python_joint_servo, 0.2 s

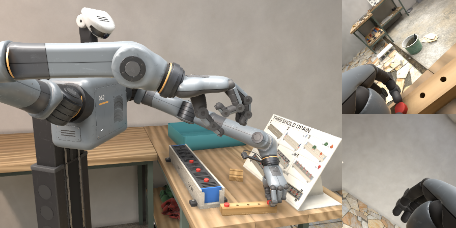R joints 51 117 -40 117 124 -24 -8, 588 -344 426, 45 22 -87, 79 37 50, 31, tips 17 23 124, 26 71 124, 6 70 124, -13 40 66. L joints 60 29 -55 51 94 -54 -50, 707 98 28, 2 -3 -100, -40 92 -3, 5, tips 18 -31 107, 25 -60 107, 6 -44 68, -13 -40 59. Torso joints 682. Base. Camera 645 -904 565, -30 93 -21, 95 31 0
right.servo_j([0.895, 2.034, -0.705, 2.043, 2.161, -0.426, -0.136])
right.gripper.move(0.031)
right.move_thumb(0.017, 0.023, 0.124)
right.move_index(0.026, 0.071, 0.124)
right.move_middle(0.006, 0.070, 0.124)
right.move_ring(-0.013, 0.040, 0.066)
left.servo_j([1.053, 0.509, -0.957, 0.886, 1.638, -0.937, -0.865])
left.gripper.move(0.005)
left.move_thumb(0.018, -0.031, 0.107)
left.move_index(0.025, -0.060, 0.107)
left.move_middle(0.006, -0.044, 0.068)
left.move_ring(-0.013, -0.040, 0.059)
torso.move(0.682)
base.move(0.000, 0.000, 0.000)

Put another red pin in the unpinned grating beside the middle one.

right.servo_j([0.895, 2.036, -0.705, 2.044, 2.162, -0.425, -0.136])
right.move_index(0.025, 0.070, 0.124)
right.move_middle(0.006, 0.071, 0.124)
left.servo_j([1.051, 0.530, -0.957, 0.924, 1.631, -0.942, -0.839])
left.gripper.move(0.002)
left.move_thumb(0.018, -0.033, 0.106)
left.move_index(0.025, -0.056, 0.106)
left.move_middle(0.006, -0.044, 0.065)
left.move_ring(-0.013, -0.041, 0.057)
